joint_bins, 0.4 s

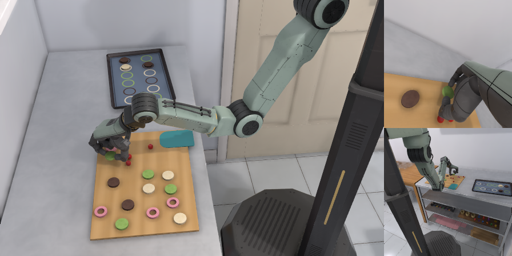R joints -48 24 95 -25 -89 37, 550 415 837, 3 0 -100, 100 8 3, 17, tips 22 30 129, 23 80 131, 8 53 85, -14 49 76. Torso joints 571. Base. Camera -112 1126 1796, 35 -66 -67, -89 -46 0

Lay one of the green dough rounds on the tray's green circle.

160 116 153 145 126 98 36 128 128 128 128 128 128 128 128 128 128 128 128 128 128 128 128
